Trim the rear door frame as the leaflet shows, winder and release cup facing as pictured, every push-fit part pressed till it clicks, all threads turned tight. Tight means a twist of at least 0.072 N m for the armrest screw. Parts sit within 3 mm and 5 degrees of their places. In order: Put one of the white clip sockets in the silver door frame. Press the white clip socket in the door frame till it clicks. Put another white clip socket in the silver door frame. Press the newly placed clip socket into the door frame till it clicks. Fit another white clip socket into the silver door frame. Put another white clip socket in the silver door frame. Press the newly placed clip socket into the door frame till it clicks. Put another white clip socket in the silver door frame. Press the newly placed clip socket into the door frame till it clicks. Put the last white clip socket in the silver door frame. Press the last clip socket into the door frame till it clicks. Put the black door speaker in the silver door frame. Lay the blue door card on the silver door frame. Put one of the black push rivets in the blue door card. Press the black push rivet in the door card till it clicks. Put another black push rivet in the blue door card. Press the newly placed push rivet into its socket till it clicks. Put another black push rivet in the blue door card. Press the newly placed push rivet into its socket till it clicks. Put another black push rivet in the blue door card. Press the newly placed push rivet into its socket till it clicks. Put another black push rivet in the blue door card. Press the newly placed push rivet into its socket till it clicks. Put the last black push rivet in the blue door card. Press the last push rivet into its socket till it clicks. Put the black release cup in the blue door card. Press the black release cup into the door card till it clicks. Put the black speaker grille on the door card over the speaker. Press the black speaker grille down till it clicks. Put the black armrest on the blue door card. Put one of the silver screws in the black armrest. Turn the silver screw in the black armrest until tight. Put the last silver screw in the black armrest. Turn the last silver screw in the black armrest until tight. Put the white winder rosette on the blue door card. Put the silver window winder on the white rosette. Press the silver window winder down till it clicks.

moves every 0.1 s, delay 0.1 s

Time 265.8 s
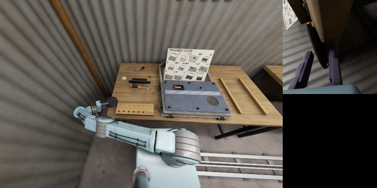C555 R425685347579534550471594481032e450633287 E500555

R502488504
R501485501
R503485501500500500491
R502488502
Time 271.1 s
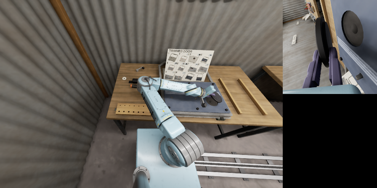C555 R632648352594534499466594500015e503623354 E500555

hold
R502505500
R505510499e504515501
R508516499e507522501
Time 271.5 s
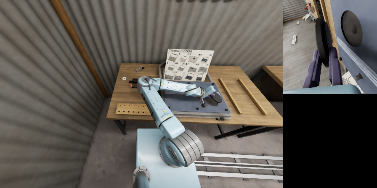C555 R633650352594534499466594500015e504625354 E500555

R510520499e509524501
R507518499e507521499
R503515499
R500509500
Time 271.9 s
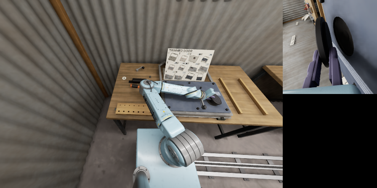C555 R636657352594534499466594500015e507633354 E500555

R500505500500500500504
R500503500
R500501500500500500519
hold
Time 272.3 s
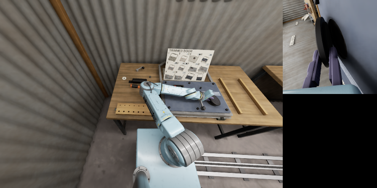C555 R636659352594534499466594500017e507635354 E500555

R500500500500500502523
R499502500500500509500
R497504501501500517500
R496504501501500522500e521437513
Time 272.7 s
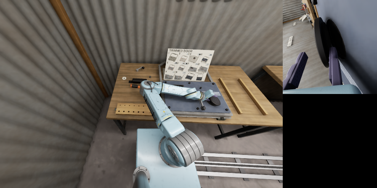C555 R636660352590543499457590500045e510624357 E500555

R496504501501500523500
R496505501501501524500
R496505501501501524500e539435500
R496503500501500524500e537449497
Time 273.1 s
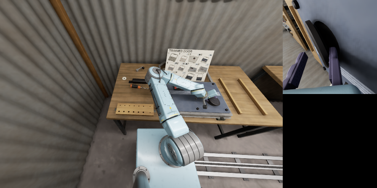C555 R634662352570571499429570501045e524595360 E500555

R495503500501500523500e536459495
R495502500501500523500
R495502500501500522503
R495501501501500521500
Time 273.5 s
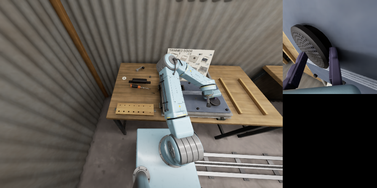C555 R632663352542591499409542501045e540579358 E500555

R496499500501500521500
R496496500501500520500
R497495500501500519500
R498496500501501514500
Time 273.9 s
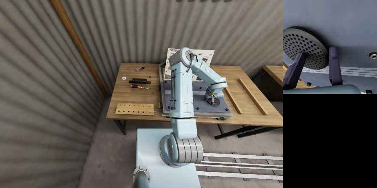C555 R630662353512599500401512501048e555571354 E500555

R499497500500501509500
R499499500500500505500
R500500500
hold
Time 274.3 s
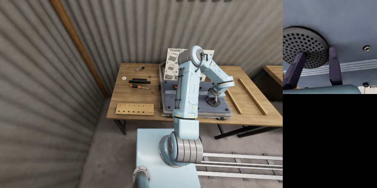C555 R630661352500600500400500501048e560569353 E500555

hold
R500501500
R499503500
R499506500
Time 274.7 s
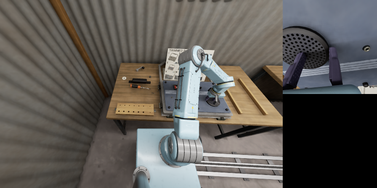C555 R630661352500600500400500501048e560569353 E500555

R500508500
R499511500e501509504
R499513500
R499514500
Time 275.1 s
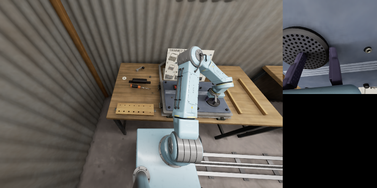C555 R630662353503600500400503502047e559570354 E500555

R498514500
R498514500
hold
hold
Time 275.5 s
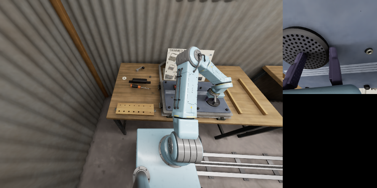C555 R631662353505600500400505502046e558571354 E500555

R498503500
R496493501500499506500
R487481506501496505500
R474472513501492502500
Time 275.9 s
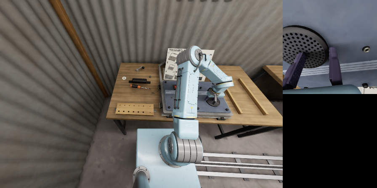C555 R627659353501600501400501499048e556567352 E500555

R457477522502487501500
R444486528503483501507e452482491
R439493530503480502500e451486490
R437496532503477502500e454488488
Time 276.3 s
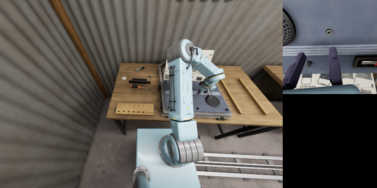C555 R605651364499600505403500475054e537559347 E500555

R438498531504475502500e459490487
R437499531504474502500
R437501530504475502500
R436501531504474503500
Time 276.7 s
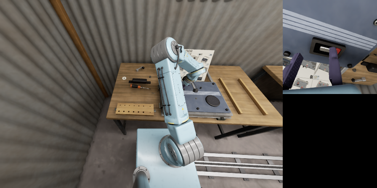C555 R577651377494599509420500440055e520555341 E500555

R436500531503474503500
R437500531503475504500e475502492
R437500531503475504500
R438502530502475504500
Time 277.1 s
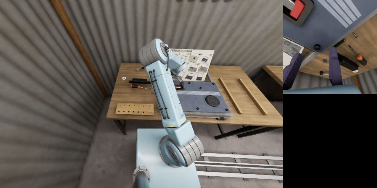C555 R548651390485599509449500414055e509556336 E500555

R439504529502476504500
R440506529501478504500
R443510527501481504500
R447514525501483503500
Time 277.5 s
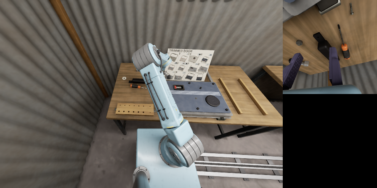C555 R525653400479598505478500403055e504559336 E500555

R457516521501487503500
R467516516500491502500
R481516510500494501500e494519507
R492514504e495513504
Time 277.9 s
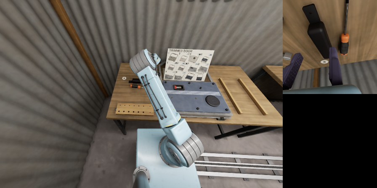C555 R506660408475597500497499400055e499570340 E500555

R499508501
hold
hold
hold
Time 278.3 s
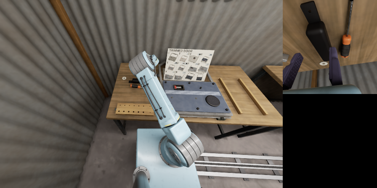C555 R506663408475597500497500400055e499572341 E500555

R493503501
R484508502
R474514502500500501500
R471517503
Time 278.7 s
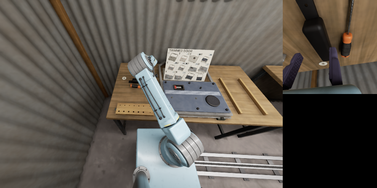C555 R501665409475597501497500400055e497573341 E500555

R477519502
R485518502
R493517501
R497515500
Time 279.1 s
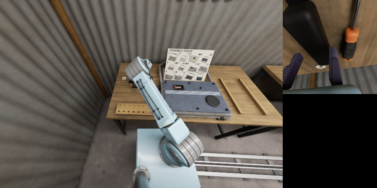C555 R492674409474597500497500400055e493581342 E500555

R500512500
R500507500
R501504500
hold
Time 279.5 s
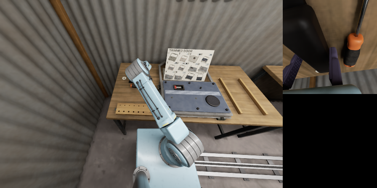C555 R492677409474597501497500400055e493583343 E500555

hold
R500500500500500500460
R500500500500500500460
R500500500500500500460
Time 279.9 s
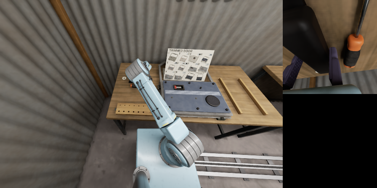C555 R492678409474597501497500400044e493583343 E500555

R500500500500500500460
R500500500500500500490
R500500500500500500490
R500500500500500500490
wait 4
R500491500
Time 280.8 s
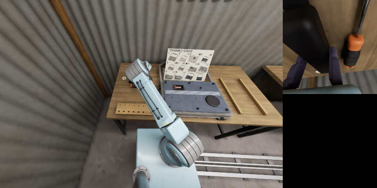C555 R492678409474597501497500400043e493583343 E500555

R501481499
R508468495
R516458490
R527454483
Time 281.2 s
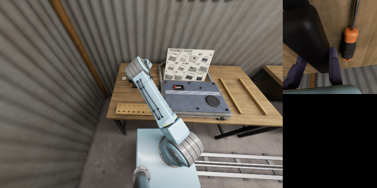C555 R493670408474597501497500400043e494577340 E500555

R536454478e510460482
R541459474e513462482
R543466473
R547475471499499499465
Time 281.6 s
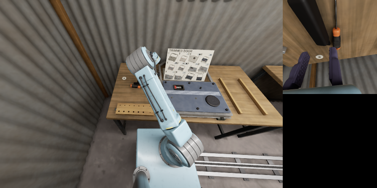C555 R510649398474596501497500400034e501556331 E500555

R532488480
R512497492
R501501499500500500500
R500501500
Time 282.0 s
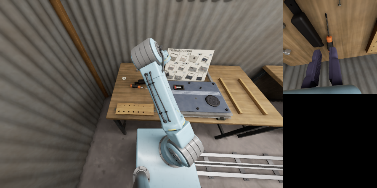C555 R521644392474597501498500400009e504551330 E500555

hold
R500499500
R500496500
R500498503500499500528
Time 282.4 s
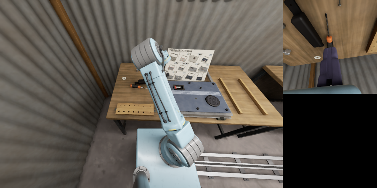C555 R521644392474597501497500400000e504551329 E500555

R501515517500496500500
R502533531500494500540
R503541536500494500540
R503538530500494500533
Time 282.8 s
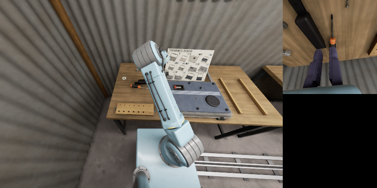C555 R521652401474597499504500400028e506563340 E500555

R501526518
R500516508
R500506502501499500500
hold
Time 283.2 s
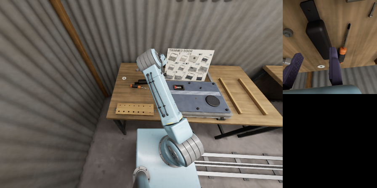C555 R521662408474597498508500400054e508570345 E500555

R500500500500500500500
R500500500
hold
R499501500
R492505500
R484509500
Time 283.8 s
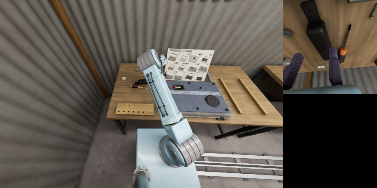C555 R521663408474597498508500400054e507571345 E500555

R475514500
R470518499
R476520500
R485519500
